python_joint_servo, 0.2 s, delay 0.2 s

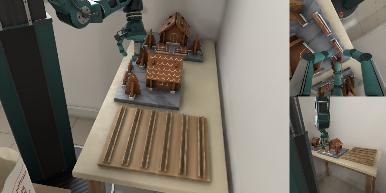R joints -107 24 73 -29 -113 -68, -14 403 103, -14 1 -99, -96 23 14, 37, tips 0 -26 153, 23 13 152, -23 14 152. Torso joints 764. Base. Camera 823 -107 658, -64 45 -62, 54 84 5
arm.servo_j([-1.875, 0.425, 1.279, -0.513, -1.977, -1.186])
arm.gripper.move(0.037)
arm.move_thumb(0.000, -0.026, 0.153)
arm.move_index(0.023, 0.013, 0.152)
arm.move_middle(-0.023, 0.014, 0.152)
torso.move(0.764)
base.move(0.000, 0.000, 0.000)

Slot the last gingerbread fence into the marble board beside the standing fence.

arm.servo_j([-1.875, 0.424, 1.282, -0.513, -1.979, -1.188])
arm.move_middle(-0.023, 0.014, 0.153)
torso.move(0.809)
